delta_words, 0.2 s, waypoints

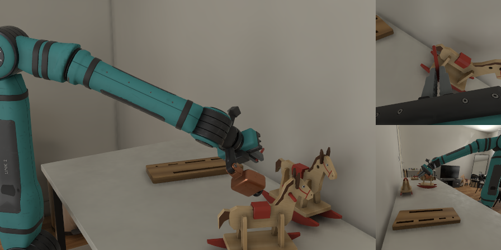R 195 473 1186, 61 57 55, 79 -49 -37, 7. Camera 1410, 0 30 95, 100 0 0

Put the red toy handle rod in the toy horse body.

R right 42 up 4 near 43 tipaway 11 cw 18 tipleft 17 close 7
